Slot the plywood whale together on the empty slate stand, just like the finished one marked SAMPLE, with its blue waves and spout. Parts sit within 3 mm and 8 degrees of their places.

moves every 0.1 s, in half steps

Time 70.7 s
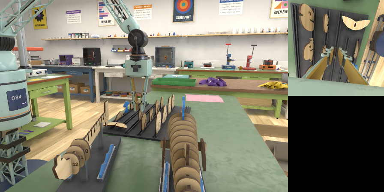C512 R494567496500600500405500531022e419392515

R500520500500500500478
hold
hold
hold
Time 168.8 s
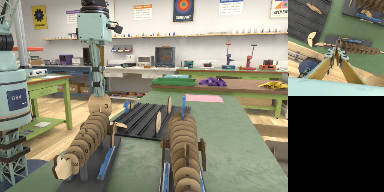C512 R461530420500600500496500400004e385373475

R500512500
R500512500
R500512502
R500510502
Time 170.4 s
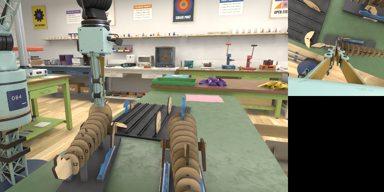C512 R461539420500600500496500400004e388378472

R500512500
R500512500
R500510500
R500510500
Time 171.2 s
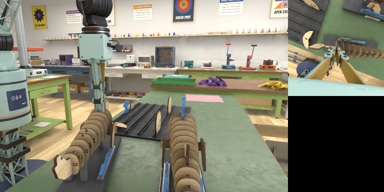C512 R461544420500600500496500400004e390381471

hold
R500500500
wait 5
R500500500500500500510
R500500500500500500507
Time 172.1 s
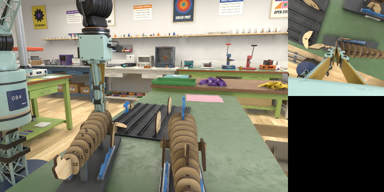C512 R461545420500600500496500400004e390381471

hold
hold
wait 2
R500498500
R500488500
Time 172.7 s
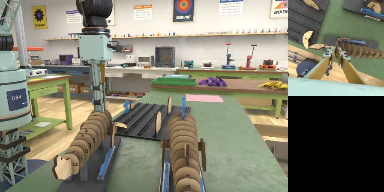C512 R461545420500600500496500400013e390381471

R500474500
R504458504
R514450510500502500500
R542456530500510500500
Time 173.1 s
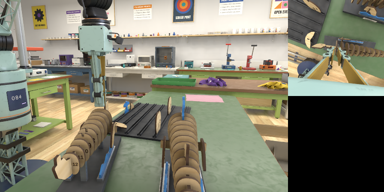C512 R461538420500600500496500400013e388377473

R564470546500524502509
R572490550500544502500
R564504546500560500500
R558514542500566500500
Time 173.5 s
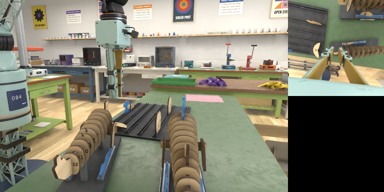C512 R475533430499600500467499406022e395379480

R556518540500568498500
R556520538500568498500
R554520538500570498500
R554522538500568498500
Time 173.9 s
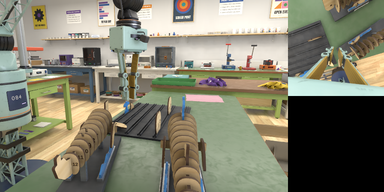C512 R487537438499600500425499434022e403385484

R554520540500568498500
R556520538500568496500
R556522540500568496500
R552522538500568498500
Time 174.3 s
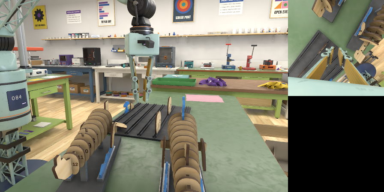C512 R499541447499600500402499479022e410392489

R554522540500568498500
R558526542500564498500
R560530544500554496500
R554532538500532496500
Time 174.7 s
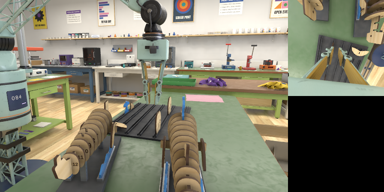C512 R511547455499600500403499525022e418401493

R540532528500514496500
R520526514
R506522504
hold
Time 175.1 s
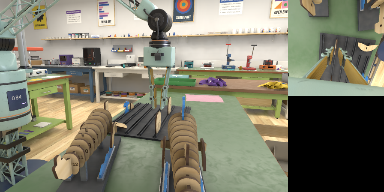C512 R516552459499600500405499531022e422407495

hold
hold
R500500500
R500502500
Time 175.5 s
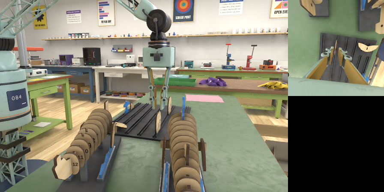C512 R516553459500600500405500531022e421407495

R500510500
R500518500
R500528500
R500530500500500502500
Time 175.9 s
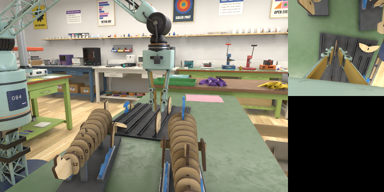C512 R516555459500600500405500531022e422409495

R500526500
R500518500500500500478
hold
hold
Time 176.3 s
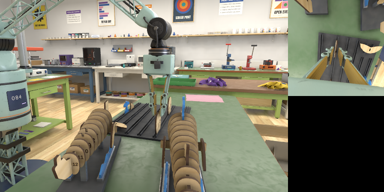C512 R516560459500600500405500531021e423411494

hold
hold
hold
R500498500
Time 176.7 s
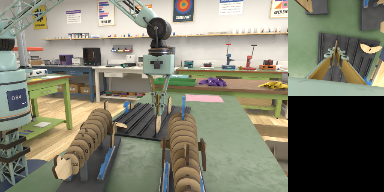C512 R516560459500600500405500531005e423411494

R500486500
R500470500
R500442500
R496422498500498500500
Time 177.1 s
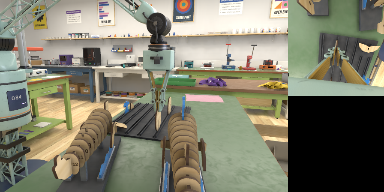C512 R516554459500600500405500531005e422407495

R474412486500490502500
R454418472500478502500
R442436466502458502500
R442454466502442502500
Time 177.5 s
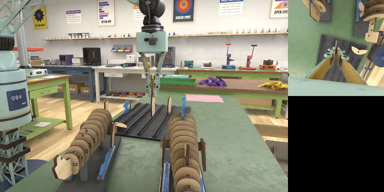C512 R508537454501600500401501514005e413393494

R444466466500434504500
R446468468500430504500
R446468468500430504500
R446468468500430504500
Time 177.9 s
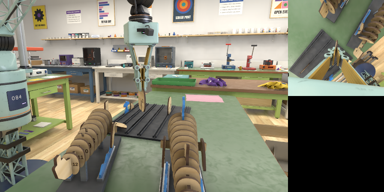C512 R496530448501600500406501465005e404384491

R448468468500432502500
R446470468500432502500
R446470468500432502500
R446470470500430504500
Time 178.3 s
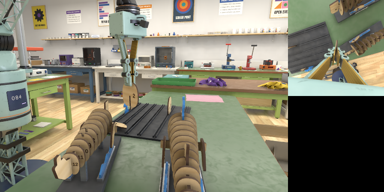C512 R485523441501600500436501423005e396375488

R446468468500430504500
R444470466500432502500
R436476462500436502500
R428484458500446502500
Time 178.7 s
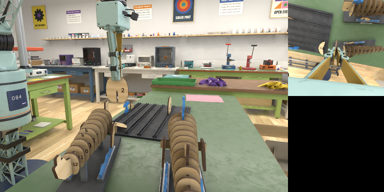C512 R474518435501600500475500403005e387368485

R434510460500466502500
R446532470
R470544482
R488538494
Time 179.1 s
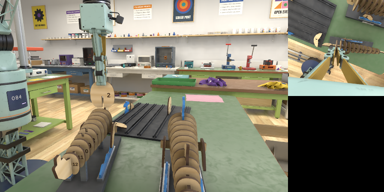C512 R461522427501600501496501400005e383367480

R498526498498500502500
R502518500
hold
hold
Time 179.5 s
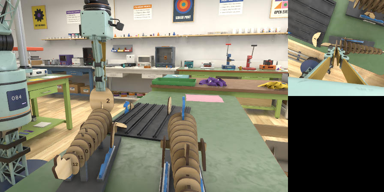C512 R461526427500600500496500400005e384369479

hold
R498500500
R498504500
R500506500
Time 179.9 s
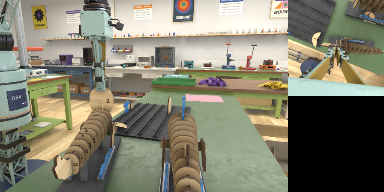C512 R461526427500600500496500400005e384369479

R500508502
R500510502
R500512500
R500512500
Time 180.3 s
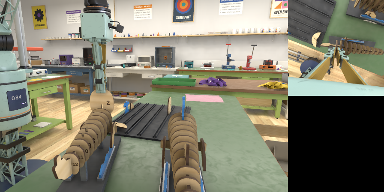C512 R461528427500600500496500400005e385370479

R500512500
R500512500498500500500
R500512500
R500510500
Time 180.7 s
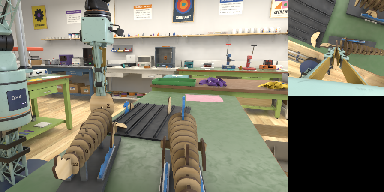C512 R461531427500600500496500400005e386371479

R500510500
R500512500
R500512500
R500510500
